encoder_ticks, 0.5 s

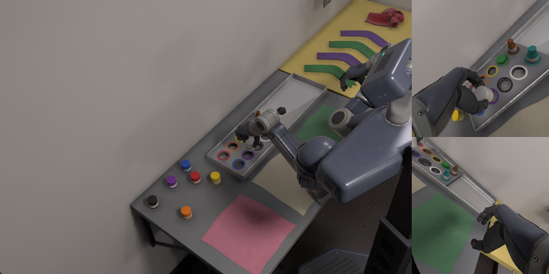R joints -21 57 65 107 -19 -115 -74, 475 -294 980, 0 0 -100, 92 40 0, 46, tips 15 16 124, 24 77 125, 7 77 125, -10 40 66, -22 39 59. L joints -45 31 47 104 -25 -86 -2, 522 170 908, 0 0 -100, -98 -19 0, 31, tips 15 -23 124, 24 -69 125, 7 -70 125, -10 -43 56, -22 -42 51. Torso joints 581. Base. Camera -513 774 2207, 64 -26 -72, -47 -87 -11
1811,2697,2789,3262,1831,736,1207,46,15,16,124,24,77,125,7,77,125,-10,40,66,-22,39,59,1538,2403,2587,3228,1760,1070,2021,31,15,-23,124,24,-69,125,7,-70,125,-10,-43,56,-22,-42,51,581,0,0,2048

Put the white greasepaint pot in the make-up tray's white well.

1811,2697,2789,3262,1831,736,1206,47,15,16,124,24,77,125,7,77,125,-10,40,66,-21,39,58,1512,2481,2529,3089,1699,1121,2091,17,16,-37,121,23,-62,123,6,-63,123,-10,-43,56,-21,-42,51,581,0,0,2048
